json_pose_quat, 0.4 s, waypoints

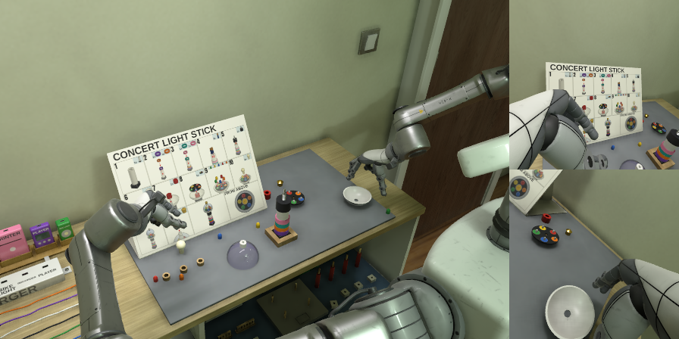R 583 -326 71, 0 0 -100, 99 10 0, 104, tips 9 -10 133, 26 111 135, 7 112 136, -11 44 71. L 608 322 246, -11 -69 -71, -99 16 0, 13, tips 15 -30 134, 16 -71 135, 7 -47 80, -11 -43 71. Base. Camera -137 686 986, 64 -50 -59, -60 -80 3
{"right": {"position": [0.583, -0.326, 0.071], "rotation": [0.002, -0.671, -0.742, 0.000], "gripper": 0.104, "thumb": [0.009, -0.010, 0.133], "index": [0.026, 0.111, 0.135], "middle": [0.007, 0.112, 0.136], "ring": [-0.011, 0.044, 0.071]}, "left": {"position": [0.608, 0.322, 0.246], "rotation": [0.289, 0.599, -0.705, 0.246], "gripper": 0.013, "thumb": [0.015, -0.030, 0.134], "index": [0.016, -0.071, 0.135], "middle": [0.007, -0.047, 0.080], "ring": [-0.011, -0.043, 0.071]}, "base": [0.000, 0.000, 0.000]}

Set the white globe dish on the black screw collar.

{"right": {"position": [0.596, -0.301, 0.046], "rotation": [0.002, -0.670, -0.742, 0.000], "index": [0.026, 0.112, 0.135]}, "left": {"position": [0.609, 0.322, 0.246], "rotation": [0.290, 0.599, -0.704, 0.246]}}
